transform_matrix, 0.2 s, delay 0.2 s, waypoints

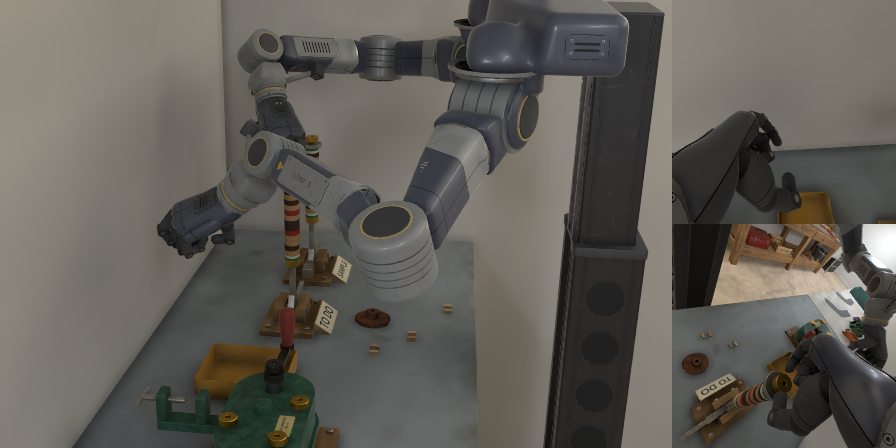R 426 -115 293, -1 0 -100, -50 86 1, 16, tips 17 25 106, 17 69 108, 7 43 74, -10 40 66, -22 39 59. L 524 153 253, 14 -48 -86, -96 -29 0, 24, tips 16 -19 106, 17 -74 108, 7 -43 74, -10 -40 66, -21 -39 59. Base. Camera 130 1460 782, 13 -93 -34, -99 -14 1
right matrix: -0.865 -0.502 -0.011 0.426 -0.502 0.865 0.002 -0.115 0.009 0.007 -1.000 0.293; gripper: 0.016; thumb: 0.017 0.025 0.106; index: 0.017 0.069 0.108; middle: 0.007 0.043 0.074; ring: -0.010 0.040 0.066; little: -0.022 0.039 0.059
left matrix: 0.246 -0.959 0.145 0.524 -0.827 -0.285 -0.484 0.153 0.506 0.000 -0.863 0.253; gripper: 0.024; thumb: 0.016 -0.019 0.106; index: 0.017 -0.074 0.108; middle: 0.007 -0.043 0.074; ring: -0.010 -0.040 0.066; little: -0.021 -0.039 0.059
base: 0.000 0.000 0.000

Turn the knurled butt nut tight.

right matrix: -0.829 -0.559 -0.011 0.426 -0.559 0.829 -0.003 -0.114 0.010 0.004 -1.000 0.294; gripper: 0.017; middle: 0.007 0.044 0.073; ring: -0.010 0.040 0.065; little: -0.021 0.039 0.059
left matrix: 0.255 -0.955 0.150 0.523 -0.824 -0.296 -0.482 0.153 0.505 -0.001 -0.863 0.253; thumb: 0.017 -0.020 0.106; index: 0.017 -0.075 0.108; ring: -0.010 -0.041 0.065; little: -0.021 -0.039 0.060
base: 0.000 0.001 0.000
